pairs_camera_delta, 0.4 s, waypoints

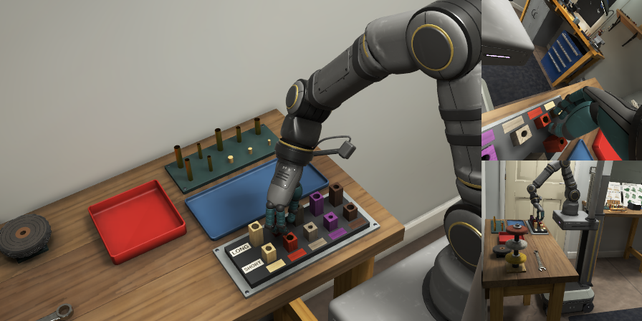R 79 108 1032, 11 74 67, -60 58 -55, 16, tips 13 24 105, 20 53 106, 6 53 105. Base. Camera 1673, -8 -74 -67

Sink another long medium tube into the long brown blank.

position x=-116 y=-92 z=+77 rotation rx=+2.0 ry=+18.2 rz=+17.4 grip=+10 thumb thumb_x=+0 thumb_y=-5 thumb_z=+0 index index_x=+0 index_y=+6 index_z=+0 middle middle_x=+0 middle_y=+5 middle_z=+0 | base forward=+0 left=+0 turn_left=+0.0
